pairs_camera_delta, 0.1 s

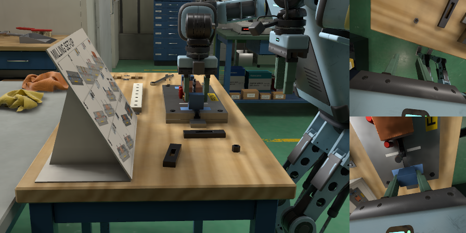R 63 -56 1224, -2 95 30, 100 0 7, 44. L 252 -70 956, -2 96 29, -13 -29 95, 44. Base. Camera 375, 2 -95 -30

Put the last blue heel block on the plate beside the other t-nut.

R: position x=+1 y=+0 z=+0 grip=+11 | L: position x=-8 y=+3 z=-1 rotation rx=-0.1 ry=+6.7 rz=+2.1 grip=-3 | base forward=+0 left=+0 turn_left=+0.0
